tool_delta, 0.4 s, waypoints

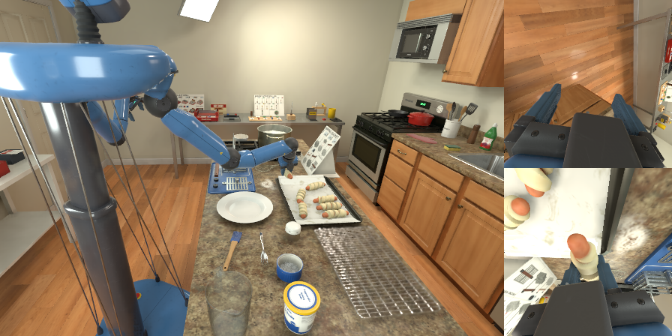R 205 600 1263, 3 88 48, -96 16 -23, 33. L -738 377 1629, -2 84 53, 34 -50 80, 94. Base. Camera 1601, 1 42 91, 100 -2 0

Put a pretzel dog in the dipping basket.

R436532495486494425499 L500500500 B500500500
